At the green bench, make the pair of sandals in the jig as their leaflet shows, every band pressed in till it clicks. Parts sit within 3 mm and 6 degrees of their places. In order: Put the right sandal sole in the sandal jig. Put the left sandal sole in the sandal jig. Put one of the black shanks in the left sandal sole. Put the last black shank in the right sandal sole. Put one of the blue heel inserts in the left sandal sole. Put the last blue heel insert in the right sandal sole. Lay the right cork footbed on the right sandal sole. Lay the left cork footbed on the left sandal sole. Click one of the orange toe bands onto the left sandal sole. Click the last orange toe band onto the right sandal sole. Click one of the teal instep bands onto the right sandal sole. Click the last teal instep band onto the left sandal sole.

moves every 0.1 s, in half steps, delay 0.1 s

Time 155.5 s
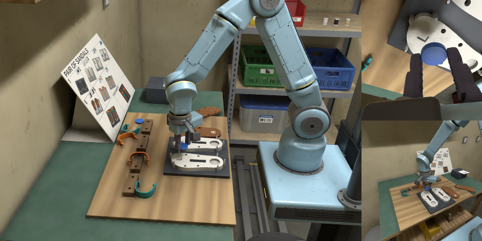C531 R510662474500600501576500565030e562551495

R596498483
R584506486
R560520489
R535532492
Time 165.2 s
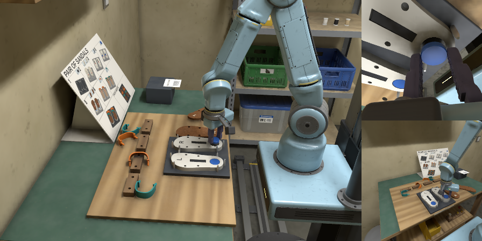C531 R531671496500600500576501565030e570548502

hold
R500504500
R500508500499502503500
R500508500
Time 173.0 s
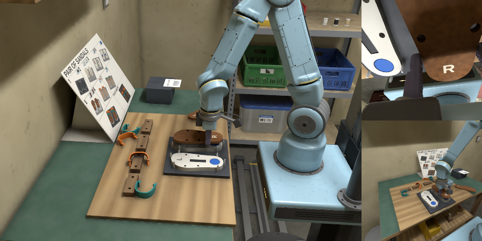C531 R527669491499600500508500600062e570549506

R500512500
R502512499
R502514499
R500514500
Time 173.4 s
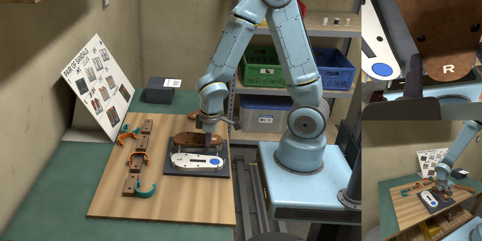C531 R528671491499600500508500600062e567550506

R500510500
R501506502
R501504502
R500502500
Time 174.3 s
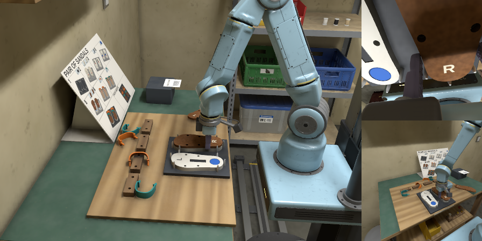C531 R528673491499600500508501600071e565551507

R499500498
hold
R499500498
R500500496
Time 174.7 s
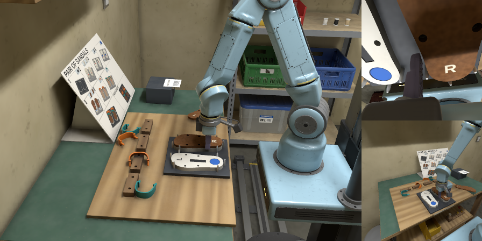C531 R528673491499600500508501600070e565551507

hold
hold
hold
R500482500
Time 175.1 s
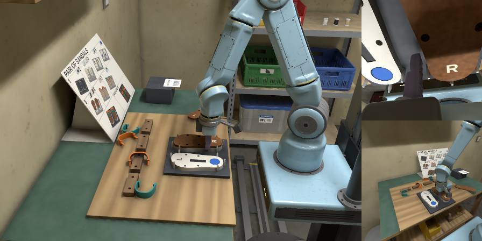C531 R528673490499600500508501600070e565551506

R499464503500504500500
R497468520500518500500
R493482536497534499500
R489494554496552497500
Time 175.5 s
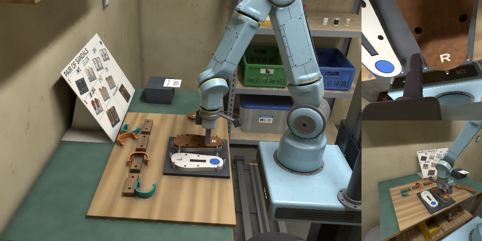C531 R527667494499600499521501598070e572548507

R488500569495566498500
R486504574495570498500
R485504577495572498500
R484504575496572497500
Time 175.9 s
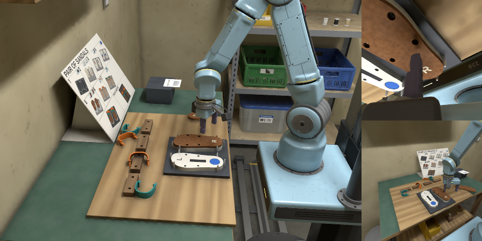C531 R524667510499600495567504574070e572549513

R484504575495572496500
R485506577495572496500e490512535
R485506577495572496500e490514535
R485504577494574494500e488514532
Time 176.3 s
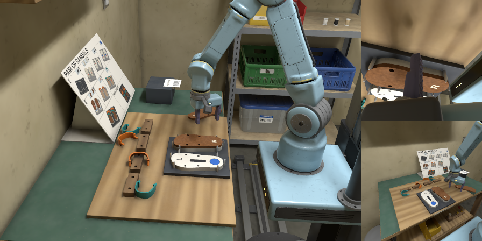C531 R521669526499600492596503528070e569552520

R486504574494570494500e486514528
R486504574494570494500e484516529
R485504577496572493500e482518529
R484504575496570493500
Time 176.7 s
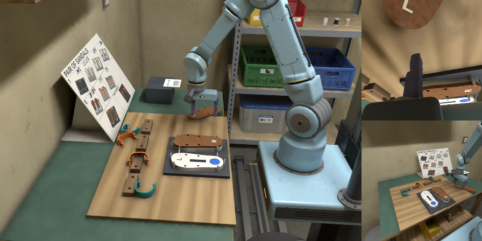C531 R518669545499599489595497468070e566555526

R485506572495570491500
R488508564496560493500
R489512554497550495500
R494516535498532497500
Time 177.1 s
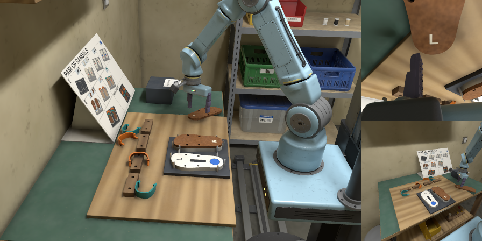C531 R516671557499599486575492435070e561560531

R496520518498516497500
R498514505499506498500
R498506501500502500500
hold
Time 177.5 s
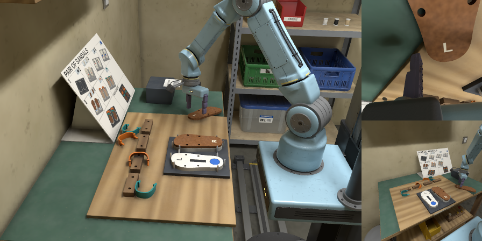C531 R515674559499599485570490429070e559562533

R500498500
hold
hold
R511514508
R518528513503500501496
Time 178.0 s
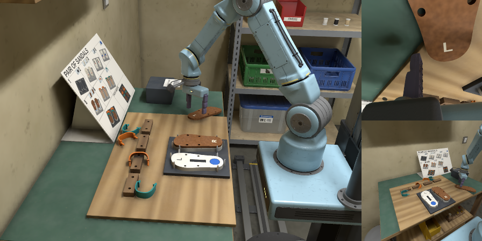C531 R516674559499599486570491429070e559562534

R517532509
R509526500500498500500
R505514497
R502504499
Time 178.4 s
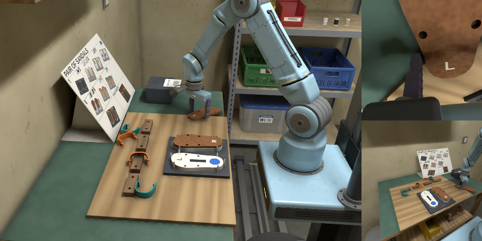C531 R519680560499599486570491429070e558564536

hold
R500500500500500500483
hold
hold
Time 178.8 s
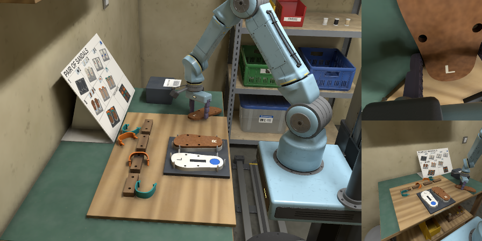C531 R519680560499599486570491430063e558564536

hold
hold
hold
R499480498
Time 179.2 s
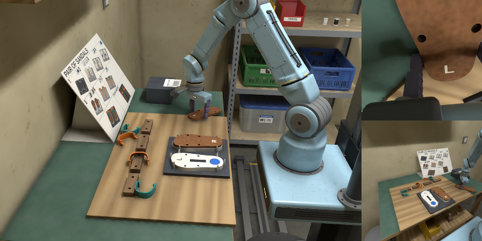C531 R519680560499599486570491430063e558564536

R500460491500496500500
R502450467502478503500
R505450440503458505500
R509464417506442506500
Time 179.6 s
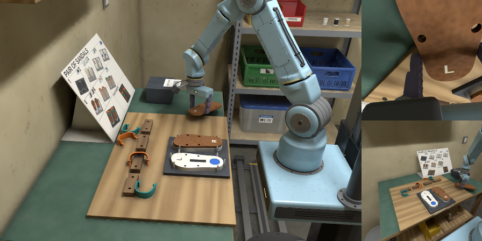C531 R519671553498599487581494442063e564558529

R509484406506434506500e528472459
R508494399504430507500
R509494397504428507500
R509492397505430504500
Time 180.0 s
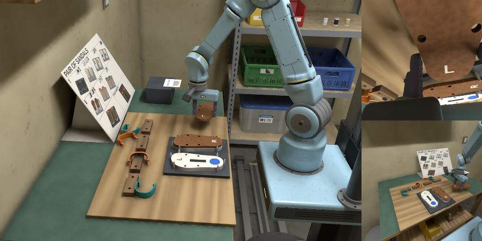C531 R521668532499600491599500490063e569552520

R508494399505432504500
R508494399503430505500
R509494401505430504500
R509494401505432504500
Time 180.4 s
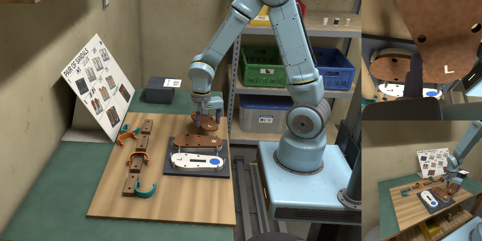C531 R522666510499600494591503541063e571549511

R509494397504430503500
R508494399504430503500
R508496399504430503500e494498473
R508496399504430503500
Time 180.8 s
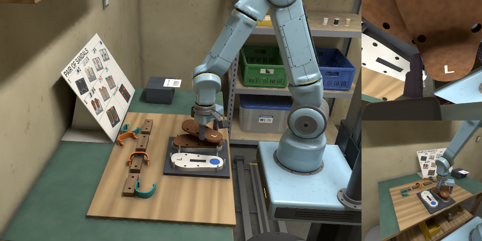C531 R524665488500600497557503582063e570548503

R510496403503432501500
R509496413504440500500
R507500430503452501500
R503508452500466500500
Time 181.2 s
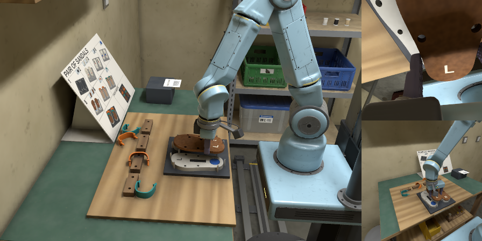C531 R525665469500600500516500599063e567549497

R502516474500480500500
R500518488
R500516496
R500508500500500500500
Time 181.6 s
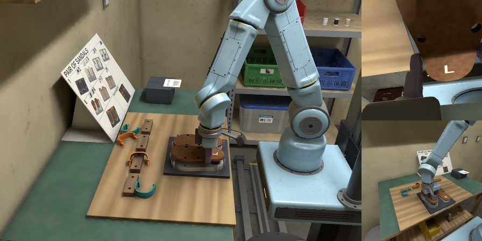C531 R526668465500600500507500600063e563551495

hold
hold
hold
R500504500
R500510500
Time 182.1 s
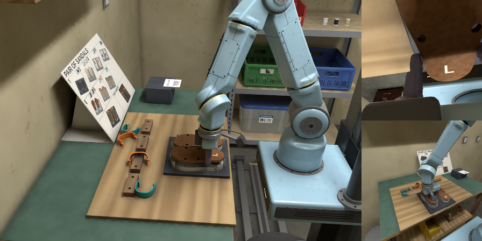C531 R526669465500600500507500600063e563551495

R500512500
R500512500
R500512500
R500512500
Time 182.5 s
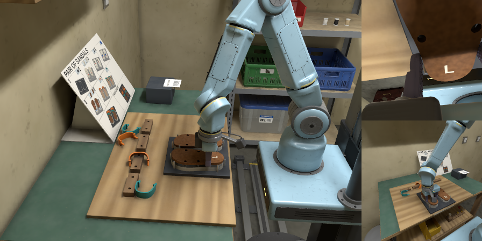C531 R526672465500600500507500600063e560552494

R500510500
R500508500
hold
R500502500
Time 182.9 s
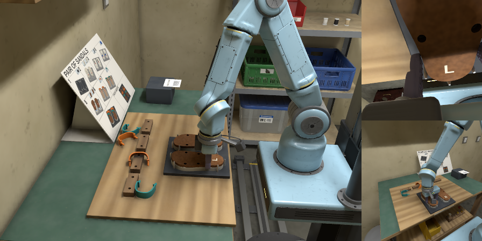C531 R526673465500600500507500600063e559553494

hold
hold
R500500500500500500510
R499500498500500500507
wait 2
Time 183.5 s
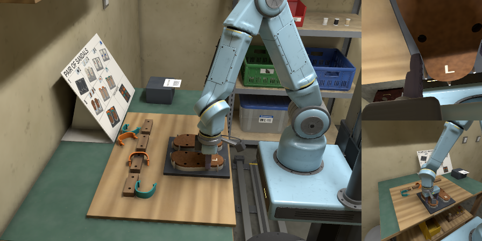C531 R526673465500600500507500600070e559553494

hold
R501500497
R500500496
hold
hold
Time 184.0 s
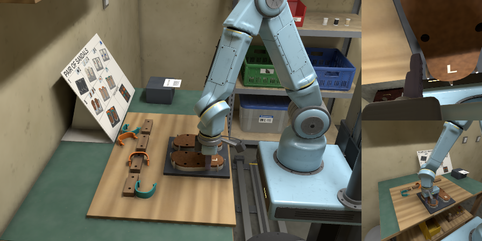C531 R526673465500600500507500600070e558553493

hold
R500478500
R496458500497504499500
R474448507488518500500
R448452513479534496500
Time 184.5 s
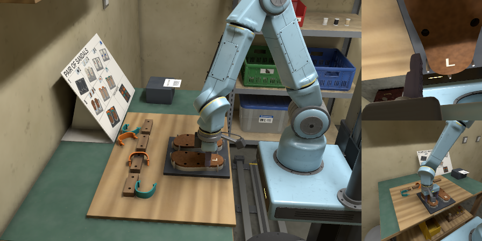C531 R525667465500600498510502599070e564550497

R427468520470546491500
R414484523464554488500e458532581
R404492526461558483500
R407494526461556478500
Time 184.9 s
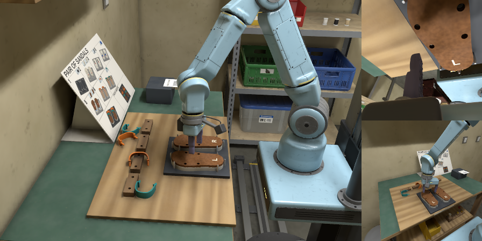C531 R508661469502597475545522587070e557556512

R406494525461556476500
R404492526464554472500
R406492525464552468500
R409492525463548463500
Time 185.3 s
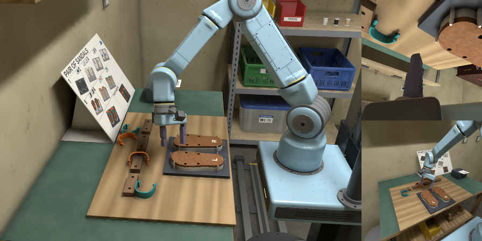C531 R485659476504583445583528548070e546568526

R410492527464546460500
R411496524466542459500e444582540
R422510520471534464500
R439524518476526470500
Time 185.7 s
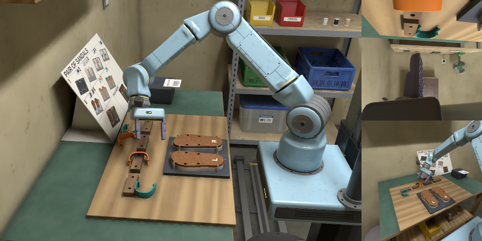C531 R469658481505567426598511517070e534585534

R465528508486514483500
R488528502494506494500
R499516498
hold
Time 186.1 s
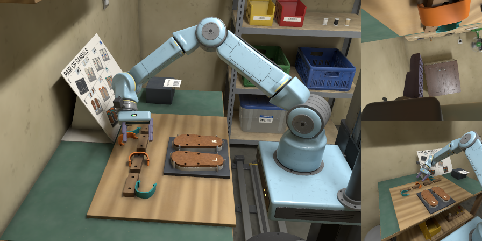C531 R462664483505559420600501507070e529593536

hold
hold
R500520500
R501538497502498499500
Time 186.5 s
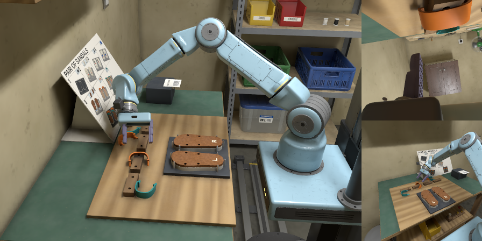C531 R463667483505560420600501507070e529593536

R500548496
R501546493502500499500
R502538487
R505526481
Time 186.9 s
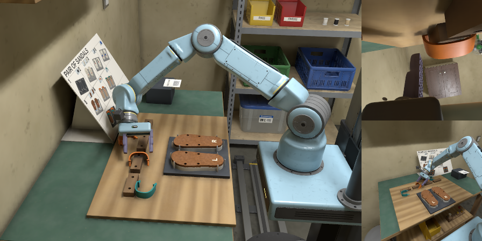C531 R463675481506560421600500508070e526598536

R504516479
R505512484
R501506490
R501502497
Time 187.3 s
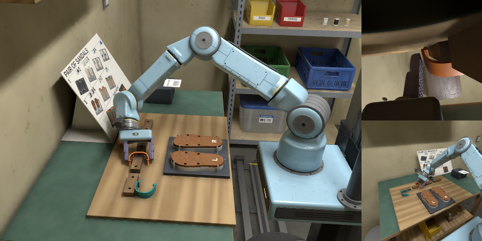C531 R463678477506560421600500508070e525599535

hold
R500500500499500498483
R500500500
hold
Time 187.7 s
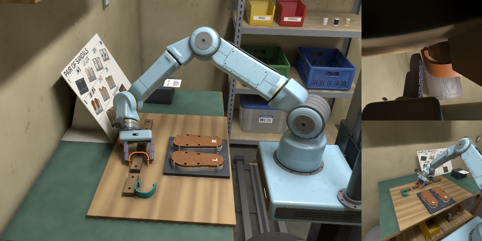C531 R463678477506560420600500508066e525599535

hold
hold
hold
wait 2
R500478500
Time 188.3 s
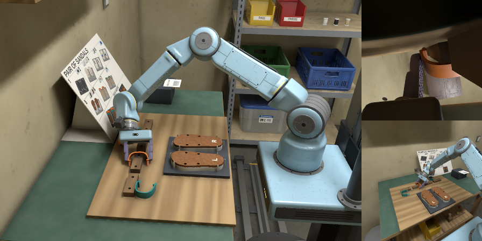C531 R464678477507560420600500508065e525599535

R500454500501498502500
R508430498506496506500
R518418495510490513500e537434489
R538428490518478524500
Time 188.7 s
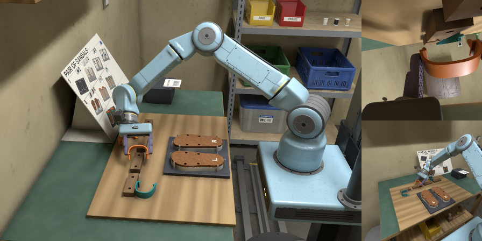C531 R464667477506562422599503510065e530589533

R552452487527468536500
R561476482532460542500
R565488485534454541500
R566494484537450537500
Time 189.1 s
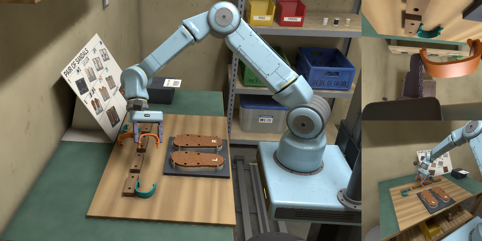C531 R476657474505578438590524537065e541573526

R566492484537448534500
R566492484536448528500
R566494486535446526500
R567494485538444523500
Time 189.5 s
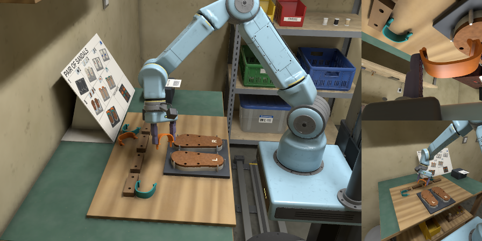C531 R490656471504593463561527575065e552560514

R566492486537444516500
R559498488534446511500
R555508488532450508500e525480459
R541528491524464505500e502494471
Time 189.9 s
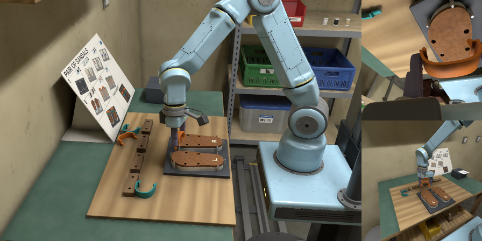C531 R504655468502599490522510597065e559553503

R527546494515476503500e481506478
R512546498507488501500e474512487
R503534498e480512493
R500516500e490508499
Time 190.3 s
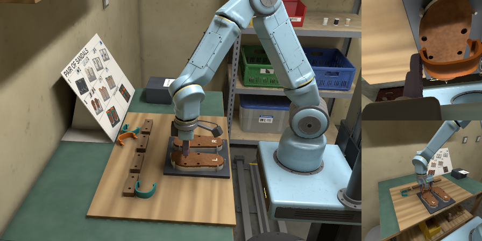C531 R509664466501600500506500600065e555555499

Re496502500
hold
hold
hold
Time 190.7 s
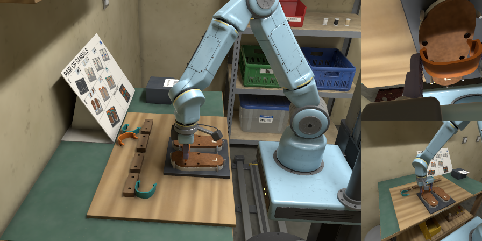C531 R509665466501600500506500600065e555555499

R500506500502500499500
R500512500
R498512501
R499510503
R500512500
